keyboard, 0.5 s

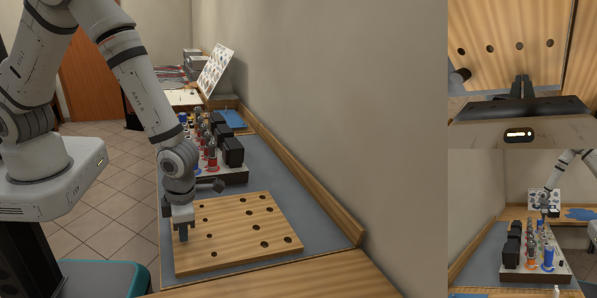R -87 491 447, 0 100 0, 25 0 -97, 5. Base. Camera 532, 1 48 88, 100 -3 0

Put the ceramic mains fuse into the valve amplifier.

> a9 r64 w39
